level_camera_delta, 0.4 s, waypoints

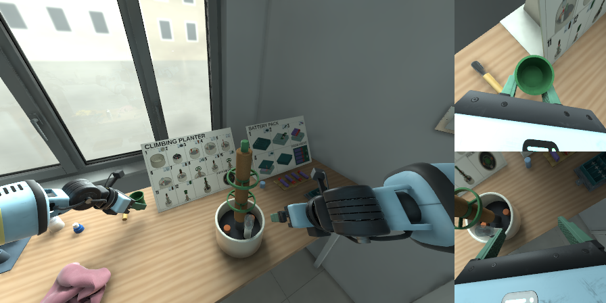R 191 383 280, -7 83 56, 99 0 12, 108. L -355 497 415, 28 81 51, 88 0 -48, 41. Base. Camera 568, 0 52 86, 100 0 0

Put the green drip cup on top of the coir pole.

R500500500 L607382459500502500490 B500500500
